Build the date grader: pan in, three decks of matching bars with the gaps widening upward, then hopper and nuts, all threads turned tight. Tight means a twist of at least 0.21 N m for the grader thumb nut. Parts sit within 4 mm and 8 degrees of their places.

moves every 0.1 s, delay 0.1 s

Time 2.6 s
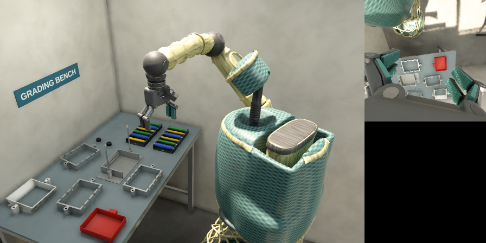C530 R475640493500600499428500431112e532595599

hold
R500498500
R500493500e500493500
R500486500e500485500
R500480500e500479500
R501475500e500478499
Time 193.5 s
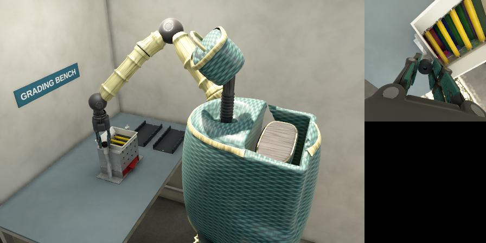C530 R395712567500600499599500515029e484580602

R500499500501553499500
R500499500501553499500
R500499500501553499500e490480457
R500499500501545499510
R500499500501508499508
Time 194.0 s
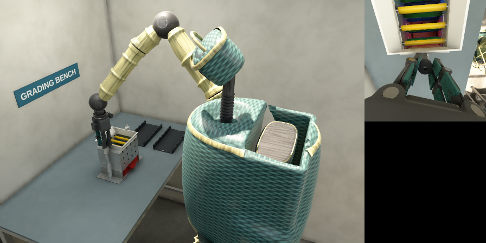C530 R395713568499600499574499432029e480569583

R500499500501468499500
R500500502500448500500
R501501501500444500500
R501500499500445500500
R500500498500445500500e507521534
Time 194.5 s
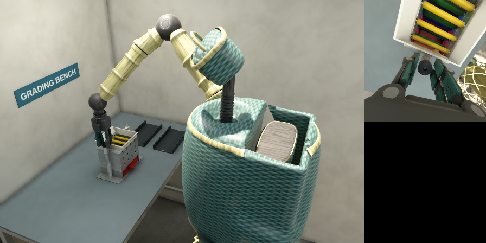C530 R396713568500600500598500482037e482574593

R500500499500444500500
R500501500500444500500
R500501500499444500500
R500500500499445500500
R500500500500445500500
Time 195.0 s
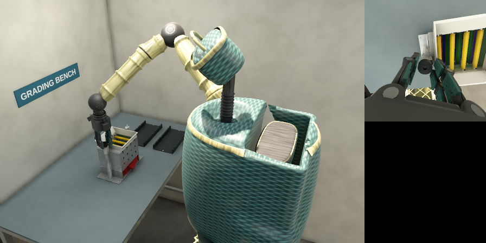C530 R395712568500600499565500576037e486586610

R500501500500445501500
R500500499499444500500
R501500500499445500500e504519516
R500500500500446500500
R500500499500446500500
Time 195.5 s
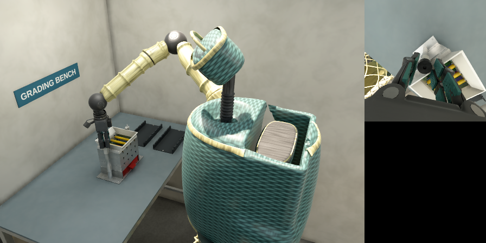C530 R396712568500600499470501595037e489598621

R500501499500447500500
R500500500500447500500
R500500500500447500500
R500500499499447500500
R500500499499447500500
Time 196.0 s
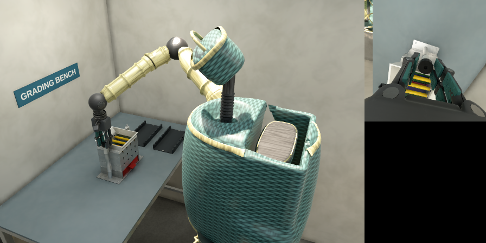C530 R396712568500600500404500527037e490607627

R500500500500447500500
R499500500500447500500
R500500499500447500500
R500500499500447500500
R500500500500447500500
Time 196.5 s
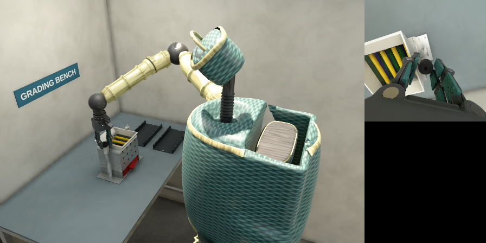C530 R395712568500600499424500435037e491615631

R500501500500457500500
R499500499500478500500
R500500499500494500500
hold
hold
